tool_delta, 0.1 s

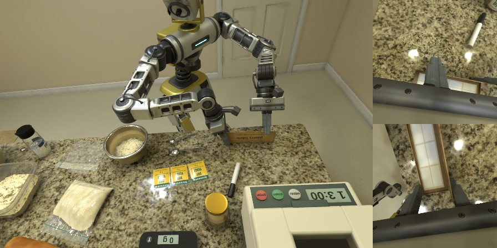R 81 671 598, 34 94 -3, -8 0 -100, 52. L 220 604 550, -5 77 -64, -100 0 7, 0. Camera 686, -9 69 71, 99 12 0

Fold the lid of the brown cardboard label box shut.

R499500501500500500497 L492501514500500500500
